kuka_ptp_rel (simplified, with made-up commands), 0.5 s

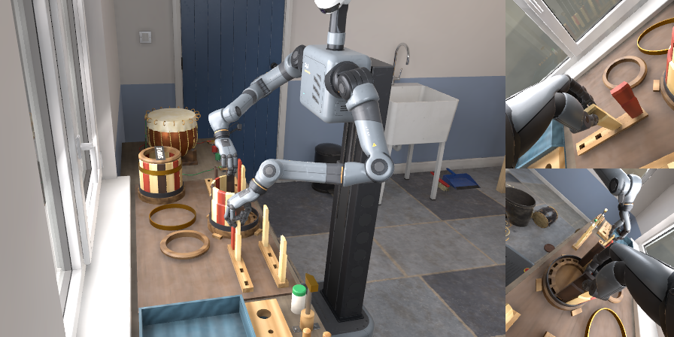R joints 25 53 -51 115 80 -56 -46, 423 -81 215, -2 4 -100, -7 100 4, 6, tips 17 38 122, 25 61 124, 6 60 124, -14 43 56. L joints -13 37 -23 115 8 -55 34, 469 266 179, 0 -1 -100, -100 2 0, 12, tips 17 -32 123, 25 -60 125, 6 -61 124, -13 -40 67. Torso joints 837. Base. Camera 794 1618 980, -24 -89 -40, -97 25 3

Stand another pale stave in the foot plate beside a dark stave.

R: PTP_REL {A1 -0.33, A2 0.18, A3 0.07, A4 -0.60, A5 0.45, A6 0.23, A7 -1.06}
R: GRIP(0.0)
L: PTP_REL {A1 0.02, A2 -0.04, A3 -0.04, A4 0.02, A5 -0.06, A6 -0.04, A7 0.03}
L: GRIP(0.0)
L: SET_thumb({thumb_x 2.3, thumb_y -21.4, thumb_z -7.1})
L: SET_index({index_x -1.5, index_y 10.5, index_z -3.4})
L: SET_middle({middle_x 0.0, middle_y 10.6, middle_z -4.2})
L: SET_ring({ring_x 0.0, ring_y 0.0, ring_z -3.1})
